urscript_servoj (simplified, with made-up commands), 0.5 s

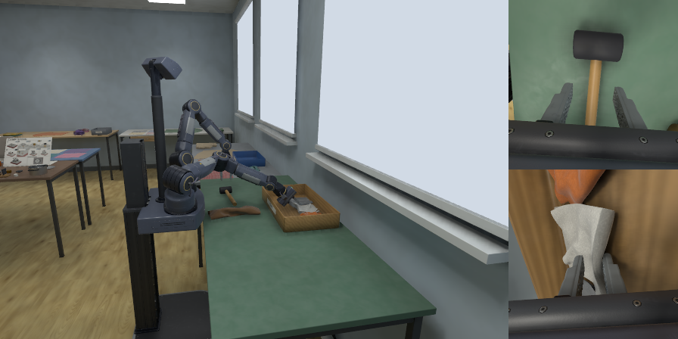R joints -51 103 -76 66 -80 -20 60, 718 16 37, 75 0 -66, -66 0 -75, 23. L joints 38 16 11 119 -33 41 -87, 338 381 122, 0 0 -100, 99 11 0, 51. Torso joints 595. Base. Camera 144 -1588 688, 19 95 -25, 98 -19 0
right: servoj([-0.8916, 1.8058, -1.3200, 1.1556, -1.3881, -0.3511, 1.0490])
right: rq_move(202)
left: servoj([0.6624, 0.2743, 0.1906, 2.0705, -0.5699, 0.7170, -1.5242])
left: rq_move(136)
set_torso([0.595])
set_base([0.000, 0.000, 0.0000])

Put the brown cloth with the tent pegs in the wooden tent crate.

right: servoj([-0.9800, 1.7585, -1.3034, 1.2972, -1.2964, -0.3713, 0.9283])
set_base([0.000, 0.000, 0.0001])
